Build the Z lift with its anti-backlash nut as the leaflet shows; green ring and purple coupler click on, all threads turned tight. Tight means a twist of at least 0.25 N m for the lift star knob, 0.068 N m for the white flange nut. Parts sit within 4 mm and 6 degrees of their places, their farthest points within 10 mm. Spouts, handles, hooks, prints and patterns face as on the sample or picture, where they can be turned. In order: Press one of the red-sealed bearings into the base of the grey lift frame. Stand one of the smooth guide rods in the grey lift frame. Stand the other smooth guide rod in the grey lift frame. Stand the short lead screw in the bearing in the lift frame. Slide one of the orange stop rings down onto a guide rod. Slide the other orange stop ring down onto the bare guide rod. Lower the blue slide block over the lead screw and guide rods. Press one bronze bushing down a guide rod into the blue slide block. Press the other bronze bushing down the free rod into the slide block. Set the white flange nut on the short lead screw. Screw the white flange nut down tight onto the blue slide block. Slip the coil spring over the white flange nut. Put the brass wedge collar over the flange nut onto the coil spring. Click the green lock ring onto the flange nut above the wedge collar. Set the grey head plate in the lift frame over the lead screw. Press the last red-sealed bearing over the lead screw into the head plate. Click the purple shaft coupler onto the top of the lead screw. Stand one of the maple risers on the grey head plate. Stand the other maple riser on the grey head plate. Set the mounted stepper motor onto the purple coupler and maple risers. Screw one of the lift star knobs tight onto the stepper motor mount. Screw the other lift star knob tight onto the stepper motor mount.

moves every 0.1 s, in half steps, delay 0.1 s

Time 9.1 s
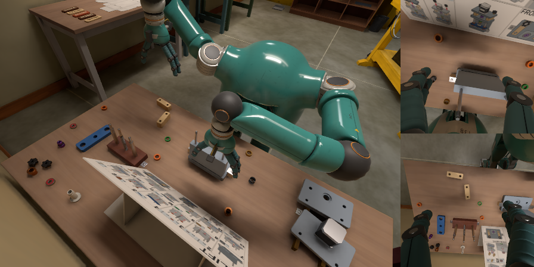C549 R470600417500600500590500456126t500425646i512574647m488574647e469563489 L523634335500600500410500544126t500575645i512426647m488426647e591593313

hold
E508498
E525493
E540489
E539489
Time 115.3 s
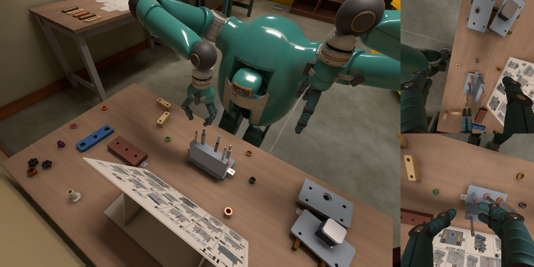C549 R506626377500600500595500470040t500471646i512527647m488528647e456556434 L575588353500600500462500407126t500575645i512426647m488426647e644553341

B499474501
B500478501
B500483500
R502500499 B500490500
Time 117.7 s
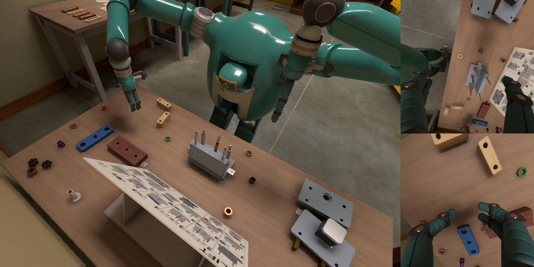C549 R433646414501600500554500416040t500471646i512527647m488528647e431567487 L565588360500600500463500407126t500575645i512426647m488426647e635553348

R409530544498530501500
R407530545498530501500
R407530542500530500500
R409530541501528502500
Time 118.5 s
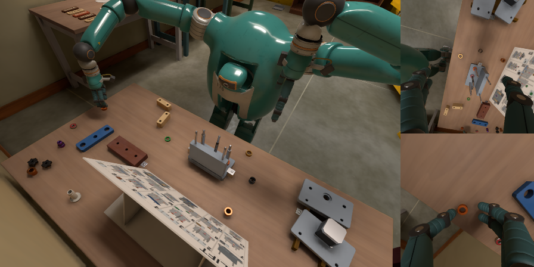C549 R395659432501600500515500401040t500471646i512527647m488528647e430573492 L565588360500600500463499407126t500575645i512426647m488426647e635553348

hold
R500500500
hold
R500500500
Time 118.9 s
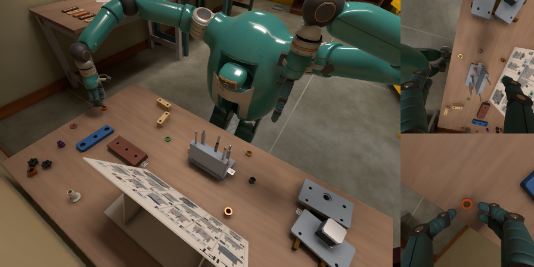C549 R392660433500600500512500401040t500471646i512527647m488528647e430573492 L565588360500600500463500407126t500575645i512426647m488426647e635553348

hold
hold
R501500497
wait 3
R501518502
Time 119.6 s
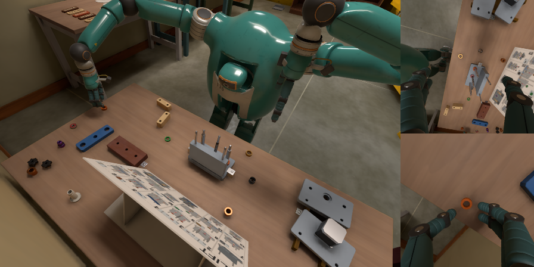C549 R392660433500600500512500401040t500471646i512527647m488528647e430573492 L565588360500600500463500407126t500575645i512426647m488426647e635553348

R501534504
R501538504
R499532503
R498520501
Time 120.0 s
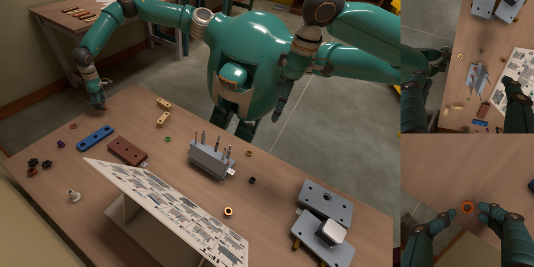C549 R393666434500600500512500401040t500471646i512527647m488528647e430575491 L565588360500600500463500407126t500575645i512426647m488426647e635553348

hold
hold
hold
R502502499
R500506500
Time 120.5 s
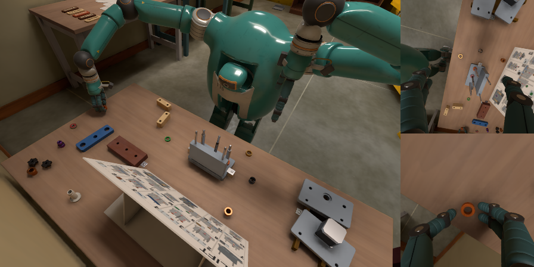C549 R393668434500600500513500401040t500471646i512527647m488528647e429576490 L565588360500600500463499407126t500575645i512426647m488426647e635553348

R500510500
R500510500
R500500500
hold
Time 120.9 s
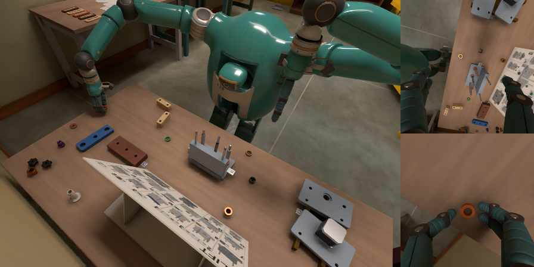C549 R393669434500600501513501401040t500471646i512527647m488528647e429577490 L566588360500600500463500407126t500575645i512426647m488426647e635553348

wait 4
Rt500502500i500499500m500499500
Rt500506500i500494500m500495500
hold
R502500499t500506500i500494500m500495500
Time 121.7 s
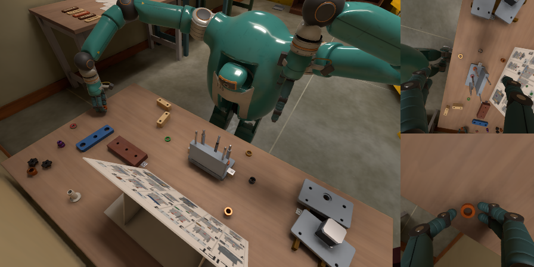C549 R393669434500600500513500401034t500474646i512524647m488525647e429577490 L565588360500600500463500407126t500575645i512426647m488426647e635553348

Rt500506500i500494500m500495500
Rt500506500i500494500m500495500
Rt500506500i500494500m500495500
R500502500t500501500i500499500m500495500
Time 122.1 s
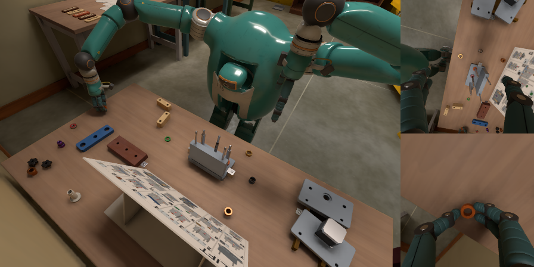C549 R393669434500600500513500401023t500479646i512519647m488520647e429577490 L565588360500600500463500407126t500575645i512426647m488426647e635553348

R500504500t500500499m500495500
Rt500503499i500497499m500499500
Rt500507498i500494498m500498499
R498504501t500509497i500493498m500497498
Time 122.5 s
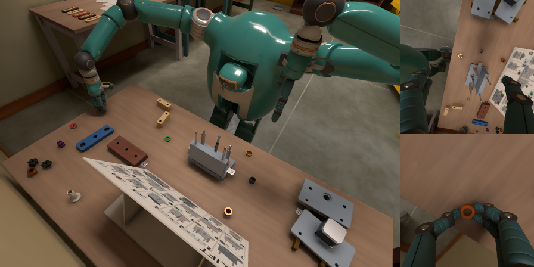C549 R393669434500600500513500401021t500479646i512519647m488517647e429577490 L565588360500600500463500407126t500575645i512426647m488426647e635553348

R500506500
Rt500507498
hold
hold
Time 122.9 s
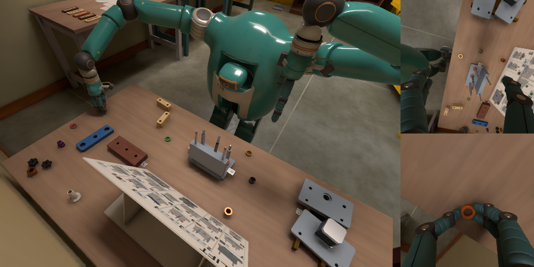C549 R393669434500600500512500401019t500481645i512518647m488517646e429577490 L565588360500600500463500407126t500575645i512426647m488426647e635553348

R500488500
R503474498
R518460490497490499500
R539454483498480501500
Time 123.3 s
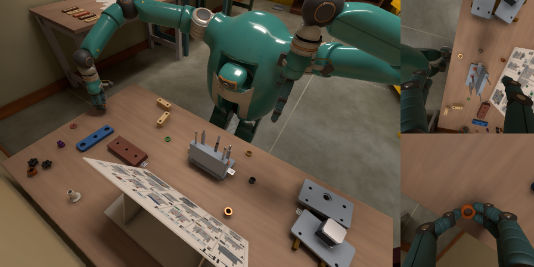C549 R394664433500600500516499401019t500481646i512518647m488517646e430575492 L565588360500600500463500407126t500575645i512426647m488426647e635553348

R563458471500474500500
R581468459502470499500
R587476454502468499500
R592476454500466500500
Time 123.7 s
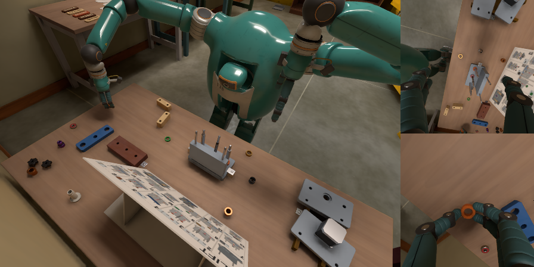C549 R411657424500600500537500407019t500481646i512518647m488517646e431571492 L565588360500600500463500407126t500575645i512426647m488426647e635553348

R595476454500466500500
R592476454500468500500e501486466
R592478454502468499500e500488458
R592476454502466499500e501490456
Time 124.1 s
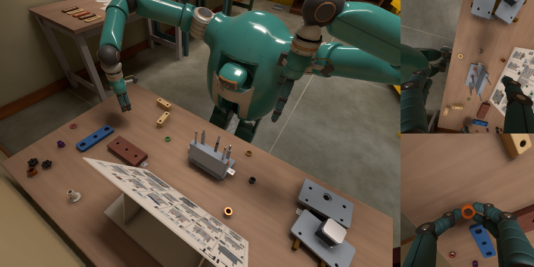C549 R431651414500600500559500419019t500481646i512518647m488517646e431568485 L565588360500600500463500407126t500575645i512426647m488426647e635553348

R589478453499466498500e503490452
R589476453499468498500
R592476454500468500500
R592478454500468500500
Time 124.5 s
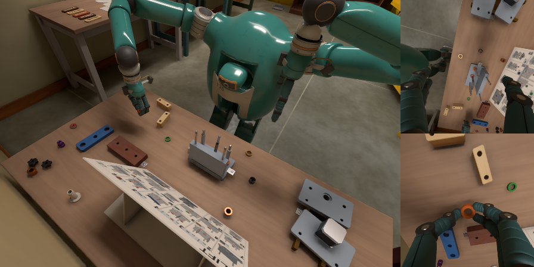C549 R452646403500600500578500437019t500481646i512518647m488517646e432566473 L565588360500600500463499407126t500575645i512426647m488426647e635553348

R589478453502468499500
R592476454502466499500
R592476454499466498500e527486426
R592476454499468498500
